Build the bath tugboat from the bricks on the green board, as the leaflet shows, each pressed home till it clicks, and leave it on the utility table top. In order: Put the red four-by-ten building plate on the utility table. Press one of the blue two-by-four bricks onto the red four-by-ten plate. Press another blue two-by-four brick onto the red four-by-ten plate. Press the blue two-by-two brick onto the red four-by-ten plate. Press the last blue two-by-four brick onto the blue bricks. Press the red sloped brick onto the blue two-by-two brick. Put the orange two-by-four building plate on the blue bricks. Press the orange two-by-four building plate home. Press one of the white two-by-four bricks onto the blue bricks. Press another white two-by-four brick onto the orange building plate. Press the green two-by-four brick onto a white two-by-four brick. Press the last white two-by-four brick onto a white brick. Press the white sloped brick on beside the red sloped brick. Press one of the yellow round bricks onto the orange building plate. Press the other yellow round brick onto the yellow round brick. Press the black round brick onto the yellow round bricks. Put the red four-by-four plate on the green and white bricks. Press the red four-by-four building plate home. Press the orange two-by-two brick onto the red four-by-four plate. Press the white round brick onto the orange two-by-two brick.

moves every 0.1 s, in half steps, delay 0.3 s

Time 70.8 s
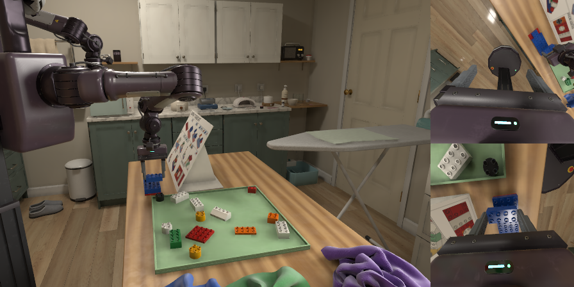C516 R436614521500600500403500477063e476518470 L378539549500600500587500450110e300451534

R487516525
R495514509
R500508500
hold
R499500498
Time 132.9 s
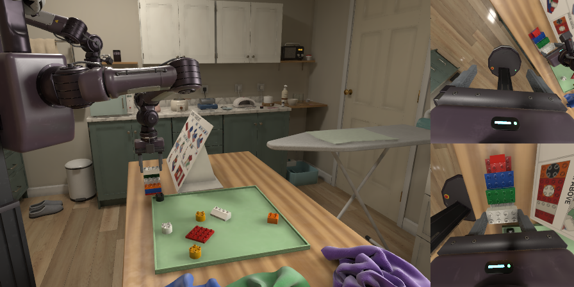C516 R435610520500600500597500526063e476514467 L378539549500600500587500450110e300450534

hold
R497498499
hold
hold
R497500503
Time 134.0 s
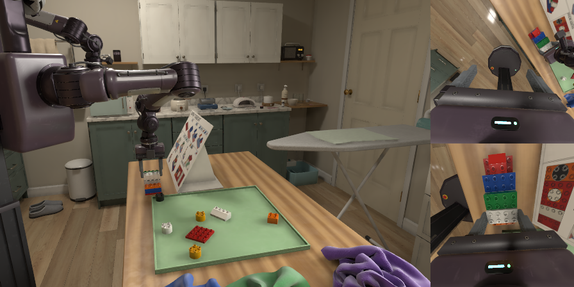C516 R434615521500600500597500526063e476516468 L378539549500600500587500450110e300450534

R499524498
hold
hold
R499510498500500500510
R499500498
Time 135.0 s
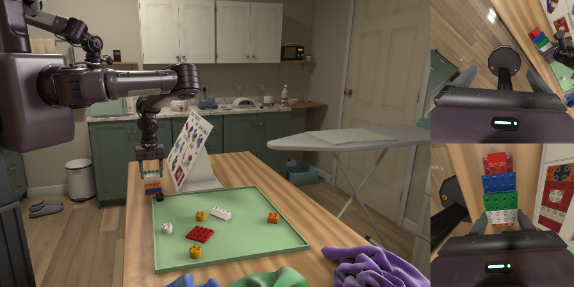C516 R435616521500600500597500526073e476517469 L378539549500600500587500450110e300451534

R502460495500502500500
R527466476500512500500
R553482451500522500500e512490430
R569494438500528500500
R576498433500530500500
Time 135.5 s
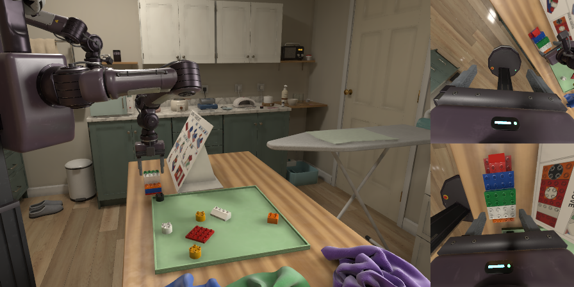C516 R437610519500600500598500522073e477514463 L378539549500600500587500450110e300450534

R575500431498530501500
R575502431499532498500
R574506434499532498500
R574508434500530500500
R576510433500530500500
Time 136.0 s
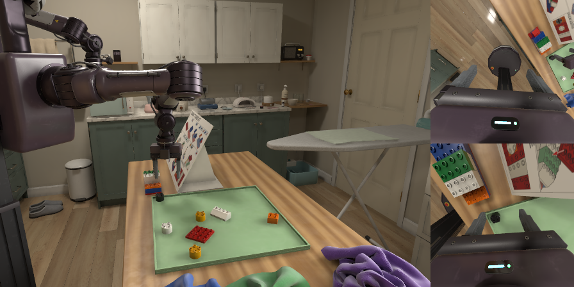C516 R458610501500600500600500494073e478516435 L378539548500600500587500450110e300450534

R576510433499530498500
R574510434499532498500
R574510434499532498500
R576510433499530498500
R575510436500530500500
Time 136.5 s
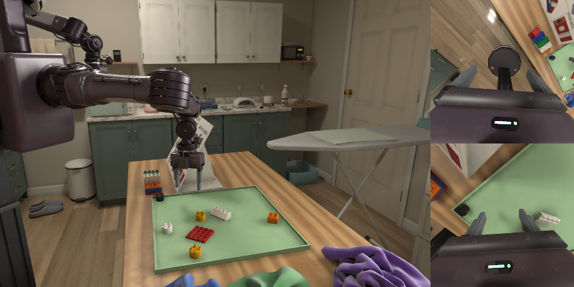C516 R479613483500600500594500465073e471520414 L378539548500600500587500450110e300450534

R569512438500528500500e484508478
R559514445499526498500e487512486
R544518460499522498500
R527520476499514498500
R510512487499506498500
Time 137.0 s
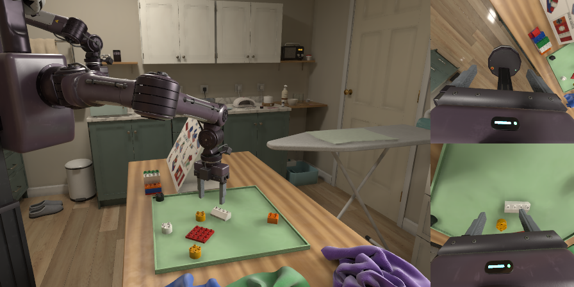C516 R499616466500600500580500440073e466523405 L378539549500600500587500450110e300451534

hold
hold
R497498499500500500500
hold
R498502501
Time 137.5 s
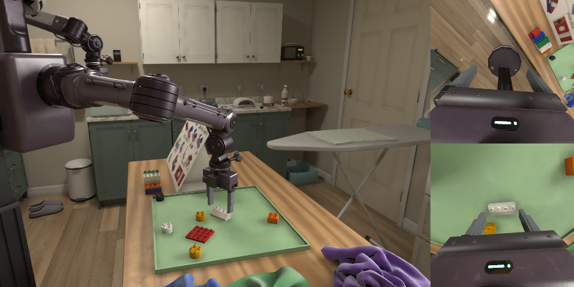C516 R503619462500600500576500435073e466523405 L378539549500600500587500450110e300451534

R498516501
R497530499
R497530499
R498520501
R497508499
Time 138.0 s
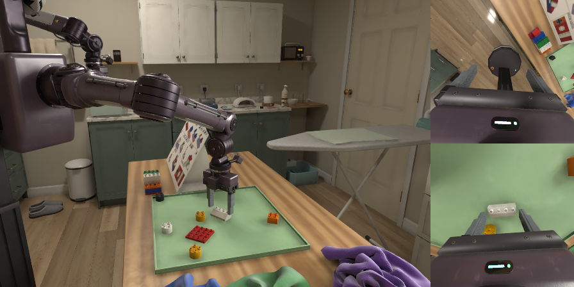C516 R503623462500600500576500435073e467522406 L378539549500600500587500450110e300451534

hold
R497498499
R497498499500500500481
hold
hold
hold
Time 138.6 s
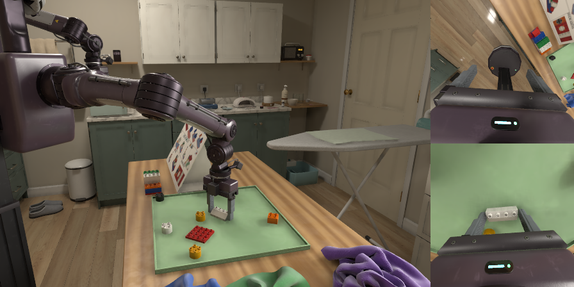C516 R503626462500600500576500435073e468522408 L378539549500600500587500450110e300451534

hold
hold
R498482501
R498454501
R489444505500508500500
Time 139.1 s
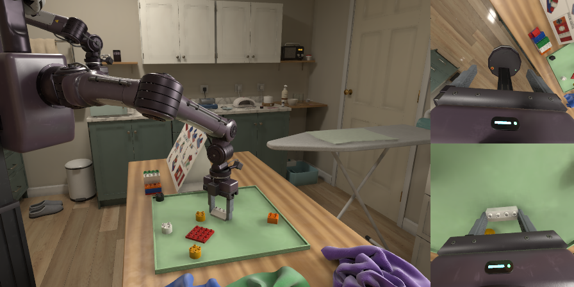C516 R503626462500600500576500435063e468522408 L378539549500600500587500450110e300451534

R472452516500524500500
R460468528500534500500
R455482537500536500500
R451488538500534500500
R451490538500534500500
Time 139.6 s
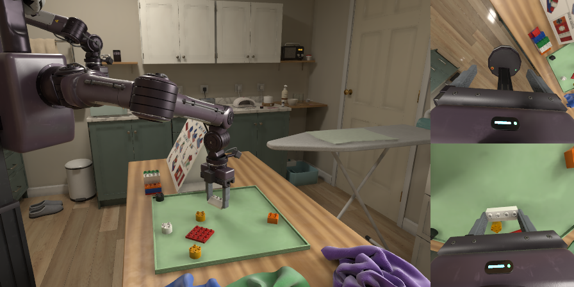C516 R498615466500600500565500424063e466522405 L378539548500600500587500450110e300451534

R451490538500536500500
R451490538500536500500
R451490538500536500500
R452490540501536502500
R453490542501536502500
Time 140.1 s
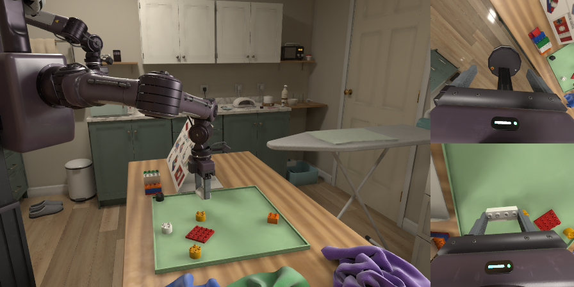C516 R486613477501600500536500407063e469521409 L378539549500600500587500450110e300451534

R453490542500536500500
R453490542500536500500
R453490542500536500500
R454490541500536500500e518484549 Le504500500
R454490541500536500500e517482551
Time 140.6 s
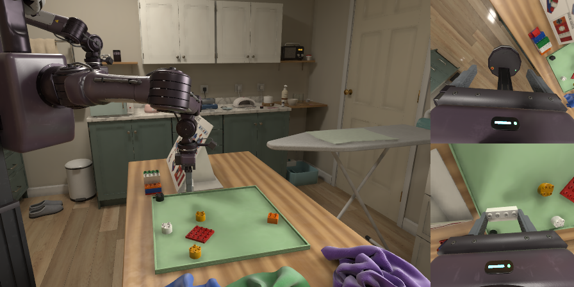C516 R473610489500600500503500400063e473519419 L378539549500600500587500450110e300451534

R455490543500536500500e516486554
R453492544500536500500e513488562
R455492543500536500500e512488558
R456494545501536502500e508492560
R456496545501536502500e505492563
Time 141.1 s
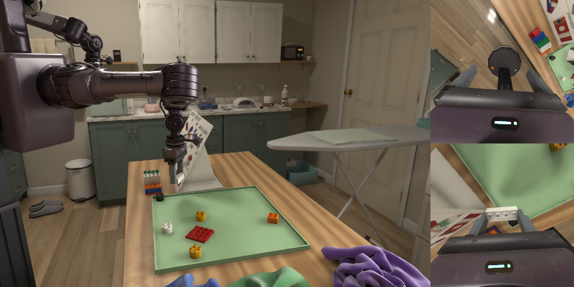C516 R461608500500600500469500405063e478516434 L378539549500600500587500450110e300451534

R458498544500536500500
R459498546502536499500
R457498547502536499500
R457498547500536500500
R459498546500536500500
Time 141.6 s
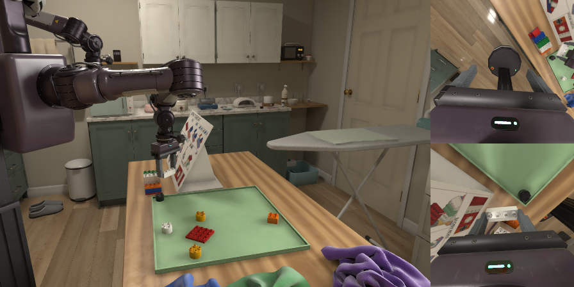C516 R450608513500600500438500421063e479514451 L378539549500600500587500450110e300451534

R459498546500536500500
R459498548500536500500e484494565
R459498548500536500500e479482568
R459498548502536499500e475486565
R464500543502532499500e478496555
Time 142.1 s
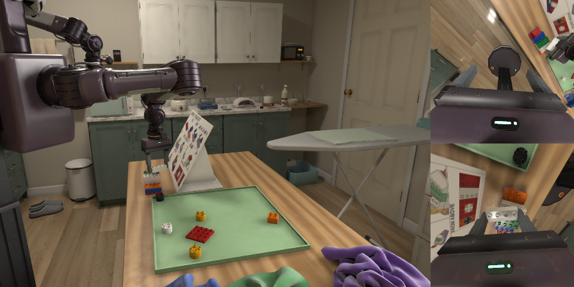C516 R439608526500600500415500447063e476514469 L378539549500600500587500450110e300451534

R468504537500528500500e479502548
R478514525500520500500e480496539
R491526508500510500500e488500523
R498528501e496508510
R499524498e497512508
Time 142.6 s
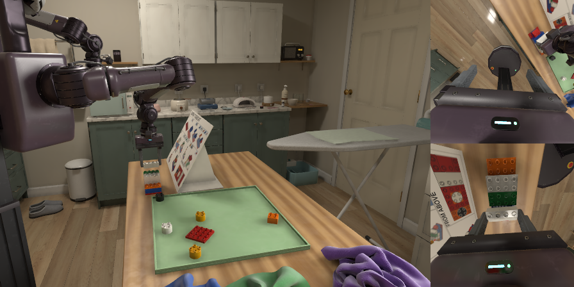C516 R430610537500600500404500473063e470511483 L378539549500600500587500450110e300451534

R499514498
hold
hold
hold
R500498496
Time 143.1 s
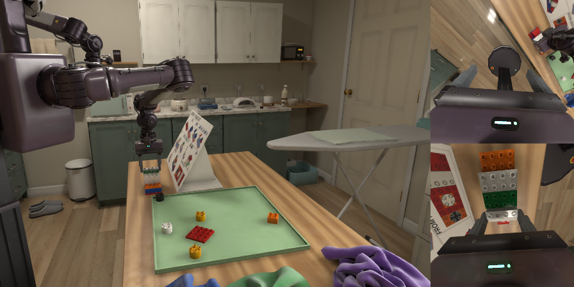C516 R430615538500600500404500474063e469513484 L378539549500600500587500450110e300451534

R502500495
R500502496
R498506496
R499510498
R498512501
R499518498
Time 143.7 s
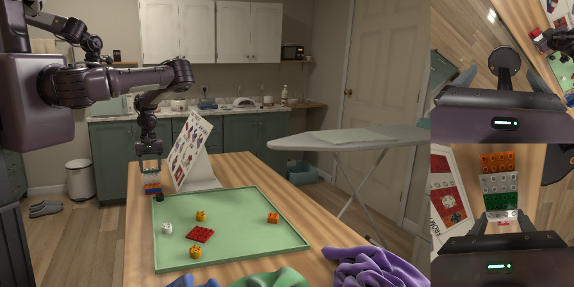C516 R430616537500600500404500474063e470514484 L378539549500600500587500450110e300451534

R499522498
R499524498
hold
hold
R499508498500500500510
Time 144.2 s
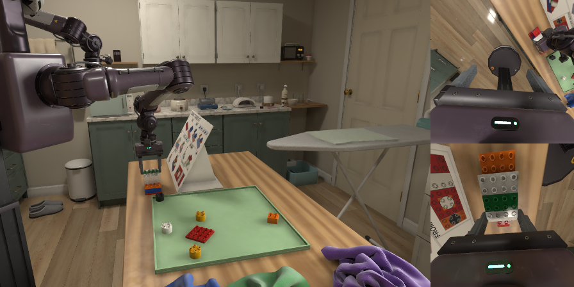C516 R430617537500600500404500474063e469514484 L378539548500600500587500450110e300451534

R499500498
hold
R497498499
hold
R497492497
R499474498
R502454495500498500469
